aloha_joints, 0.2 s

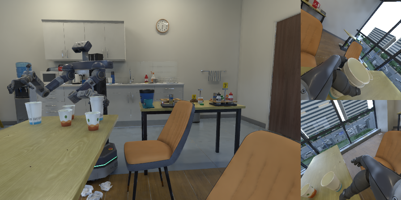R joints 6 63 -42 68 42 -52 70, 683 83 963, 15 84 -52, 98 -18 -1, 96, tips 15 -12 123, 21 106 124, 4 106 125, -13 107 122, -28 104 102. L joints -18 51 84 92 -24 -19 54, 522 593 871, 89 39 -25, 40 -91 0, 77, tips 15 -1 125, 21 -93 126, 4 -93 125, -12 -91 122, -27 -88 110. Torso joints 439. Base. Camera 1344 1377 1022, -89 -44 -13, -44 90 -1
[-0.309, 0.885, 1.474, 1.610, -0.414, -0.337, 0.937, 0.80, 0.015, -0.001, 0.125, 0.021, -0.093, 0.126, 0.004, -0.093, 0.125, -0.012, -0.091, 0.122, -0.027, -0.088, 0.110, 0.104, 1.102, -0.727, 1.195, 0.736, -0.900, 1.222, 1.00, 0.015, -0.012, 0.123, 0.021, 0.106, 0.124, 0.004, 0.106, 0.125, -0.013, 0.107, 0.122, -0.028, 0.104, 0.102, 0.439, 0.000, 0.000, 0.000]

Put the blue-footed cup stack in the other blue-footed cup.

[-0.315, 0.945, 1.434, 1.665, -0.446, -0.419, 0.908, 0.65, 0.015, -0.007, 0.126, 0.021, -0.089, 0.126, 0.004, -0.090, 0.125, -0.012, -0.089, 0.122, -0.027, -0.091, 0.109, 0.104, 1.101, -0.726, 1.195, 0.736, -0.900, 1.222, 1.00, 0.015, -0.012, 0.123, 0.021, 0.106, 0.124, 0.004, 0.106, 0.125, -0.013, 0.107, 0.122, -0.028, 0.104, 0.102, 0.439, 0.000, 0.000, 0.000]
